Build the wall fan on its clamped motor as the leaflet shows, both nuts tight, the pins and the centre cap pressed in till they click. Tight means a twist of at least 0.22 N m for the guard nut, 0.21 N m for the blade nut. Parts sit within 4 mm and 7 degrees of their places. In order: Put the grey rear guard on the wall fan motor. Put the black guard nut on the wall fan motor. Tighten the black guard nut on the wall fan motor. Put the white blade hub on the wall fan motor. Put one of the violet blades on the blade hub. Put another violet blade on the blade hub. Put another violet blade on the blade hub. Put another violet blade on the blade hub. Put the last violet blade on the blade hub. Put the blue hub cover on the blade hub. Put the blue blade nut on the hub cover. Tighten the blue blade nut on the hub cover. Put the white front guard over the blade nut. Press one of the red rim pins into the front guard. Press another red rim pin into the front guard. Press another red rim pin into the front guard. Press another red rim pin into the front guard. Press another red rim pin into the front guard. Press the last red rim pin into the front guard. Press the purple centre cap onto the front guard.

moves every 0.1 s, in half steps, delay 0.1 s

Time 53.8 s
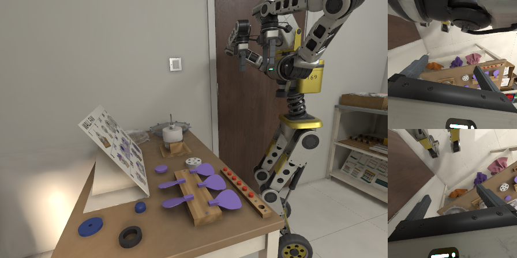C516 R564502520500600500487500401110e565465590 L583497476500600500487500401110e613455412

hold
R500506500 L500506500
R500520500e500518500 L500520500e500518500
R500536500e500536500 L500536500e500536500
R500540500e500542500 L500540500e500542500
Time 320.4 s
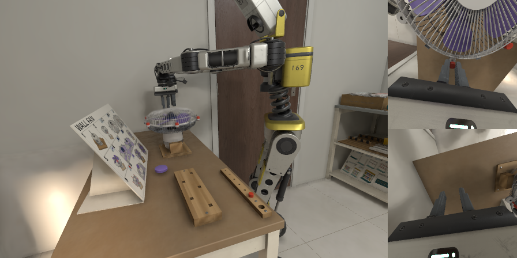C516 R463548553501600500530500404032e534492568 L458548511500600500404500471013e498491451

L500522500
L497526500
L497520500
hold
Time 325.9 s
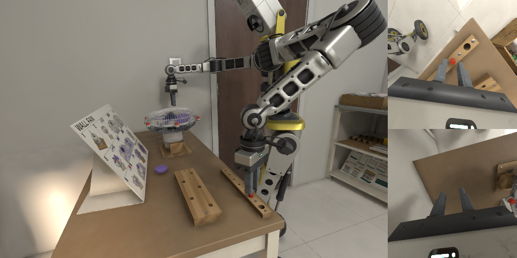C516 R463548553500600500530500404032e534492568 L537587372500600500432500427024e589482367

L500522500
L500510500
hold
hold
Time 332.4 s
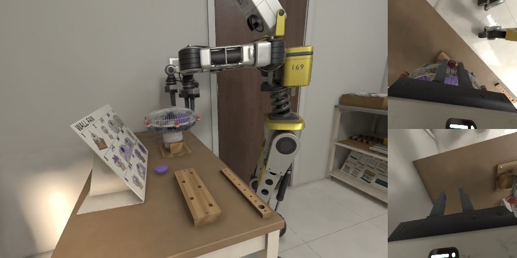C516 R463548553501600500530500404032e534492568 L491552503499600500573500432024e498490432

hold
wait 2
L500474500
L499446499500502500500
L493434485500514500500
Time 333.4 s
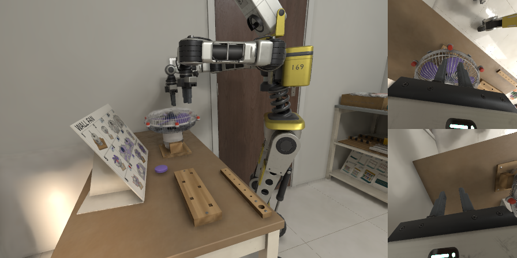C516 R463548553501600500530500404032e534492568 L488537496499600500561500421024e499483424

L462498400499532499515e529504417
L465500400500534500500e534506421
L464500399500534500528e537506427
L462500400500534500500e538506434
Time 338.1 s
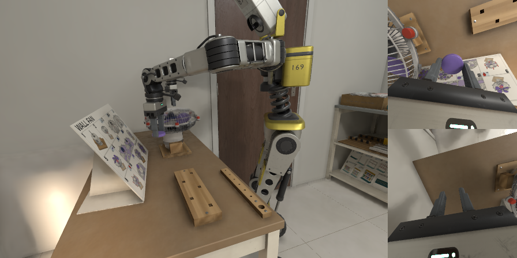C516 R463548553501600500530500404032e534492568 L462554431499600501481500402049e519491386

L508414563500472500500
L509430578501474499500
L510448590501474499500e463476547
L512466600500474500500
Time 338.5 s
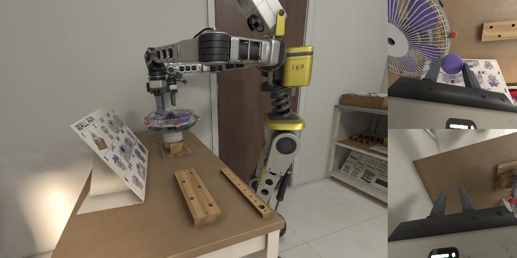C516 R463548553501600500530500404032e534492568 L464537447500600501502501400049e514486392

L512478606500474500500
L512484606500472500500
L512486600500474500500
L510500576500482500500
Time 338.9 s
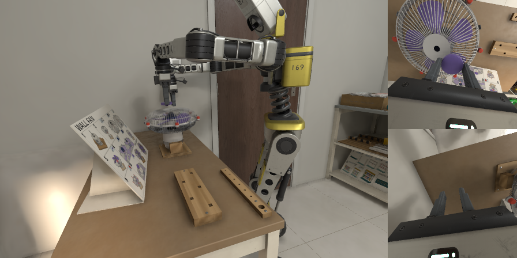C516 R463548553501600500530500404032e534492568 L467532470499600500522500403049e505483406

L505514547503488500500e488498530
L502514521503494500500
hold
hold
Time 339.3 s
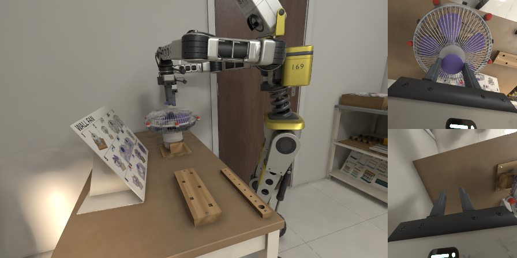C516 R463548553500600500530500404032e534492568 L468533479500600501530501405049e502482415

hold
L500508500
L500514500
L500518500
L501516501
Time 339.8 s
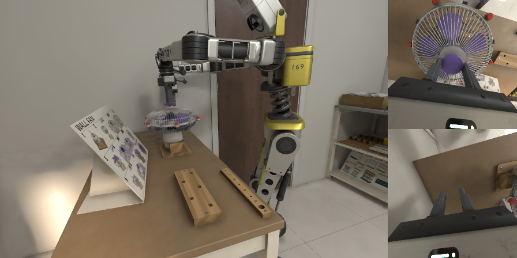C516 R463548553501600500530500404032e534492568 L468535479500600501530501405049e501483415

L503516500
L501514499
L499508499
hold
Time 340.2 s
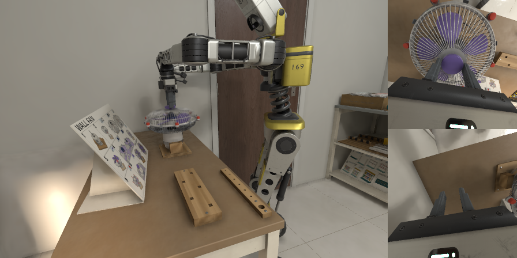C516 R463548553501600500530500404032e534492568 L468539479500600501530501404049e501485414

hold
L500508500
L500514500
L500518500
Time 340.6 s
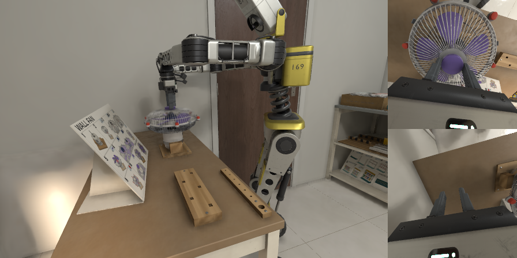C516 R463548553500600500530500404032e534492568 L468540479500600501530501404049e501485414

L500520500
L499520499499500499500
L499518499
L499506499
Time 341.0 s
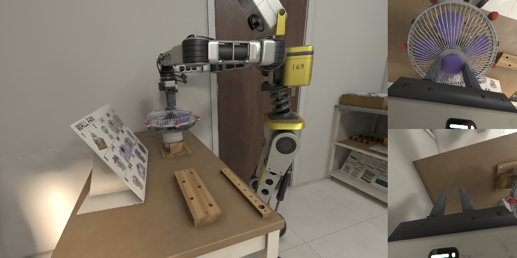C516 R464548553500600500530500404032e534492568 L468540479499600500530501405049e501485415

L499494499
L499490499
hold
hold
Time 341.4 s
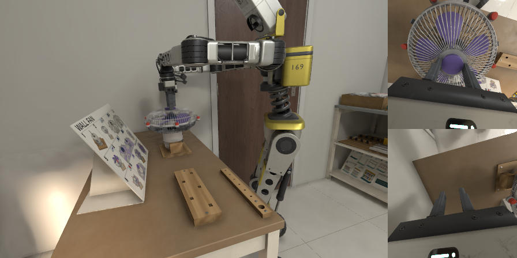C516 R463548553501600500530500404032e534492568 L468540479500600500530500404049e501485415

hold
L499492499
L499496499499500501515
hold
L500496500
hold
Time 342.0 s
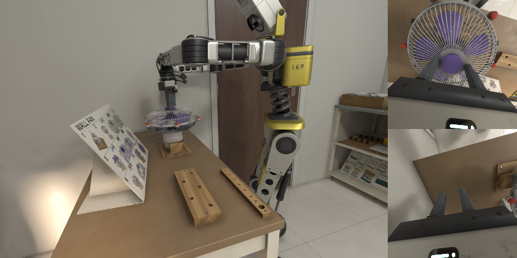C516 R463548553500600500530500404032e534492568 L468539479500600500530500404064e501485415

hold
hold
L500476500
L503452494500500500511
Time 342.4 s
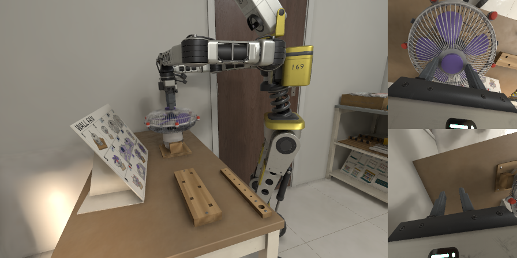C516 R463548553501600500530500404032e534492568 L468539479500600500530500404064e501485415

L514442477
L526442456500500500520e522474454
L534444441e529474444
L540450435500500500508
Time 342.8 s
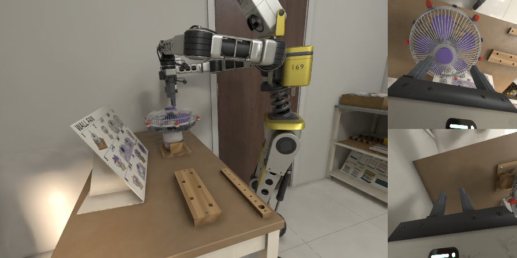C516 R463548553501600500530500404032e534492568 L472526472499600500530500404092e504480410

L534462444
L525474460
L514486480
hold
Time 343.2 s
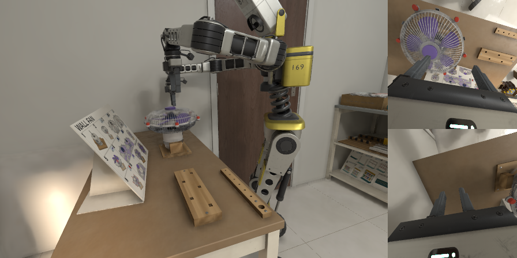C516 R463548553501600500530500404032e534492568 L479518461499600500530501404100e511478398

hold
hold
hold
hold
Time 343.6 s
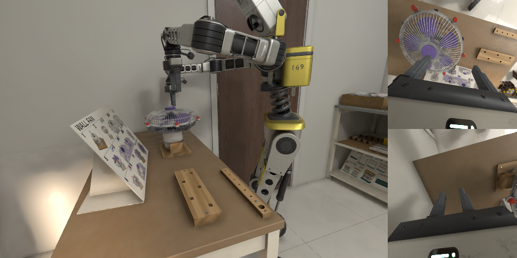C516 R463548553501600500530500404032e534492568 L479518461499600500530500404100e511477398

hold
hold
hold
hold
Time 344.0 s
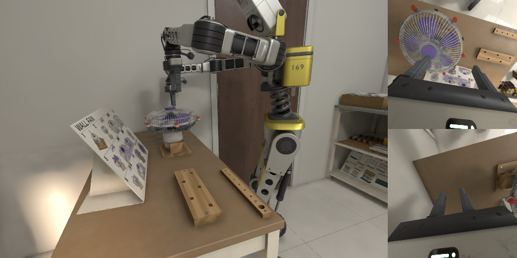C516 R463548553501600500530500404032e534492568 L479518461499600500530500404100e511478398

hold
hold
hold
hold
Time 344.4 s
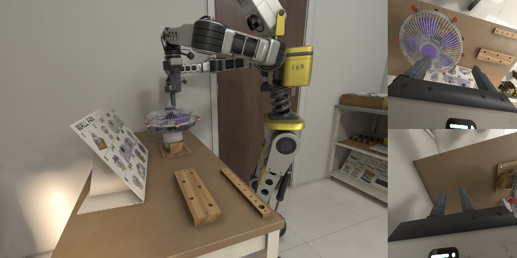C516 R463548553501600500530500404032e534492568 L479518461499600500530500404100e511478398

done
